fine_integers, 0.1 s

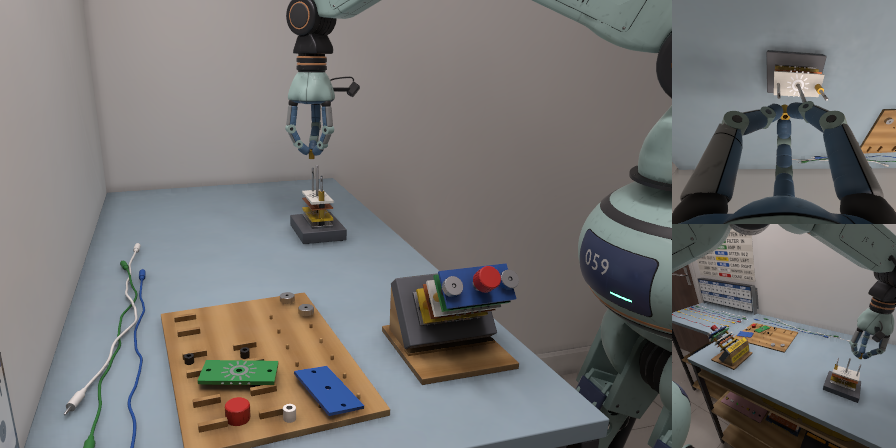R 428 -497 175, 2 5 -100, 44 90 5, 7, tips 0 -10 147, 11 6 147, -11 6 146. Base. Camera 708 654 405, -26 -91 -32, -96 28 0
42827,-49669,17528,7093,30497,766,738,0,-1019,14659,1094,636,14687,-1050,626,14629,0,0,0

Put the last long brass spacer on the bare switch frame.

42415,-50390,16728,7013,30498,671,0,0,-509,14499,416,279,14408,-576,385,14383,9,0,1
